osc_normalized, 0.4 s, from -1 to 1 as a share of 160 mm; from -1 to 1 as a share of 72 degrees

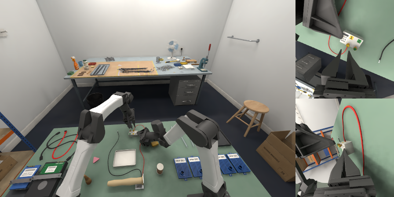R 447 15 31, 32 85 -41, -13 -39 -91, 0. L 479 49 56, 7 -28 -96, -5 96 -28, 19. Camera -72 -7 664, 82 -7 -56, -8 -100 0

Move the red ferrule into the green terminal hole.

[0.000, 0.001, 0.000, 0.000, 0.000, 0.000, 1.00, 0.025, -0.018, -0.102, -0.057, 0.010, -0.117, 0.49]
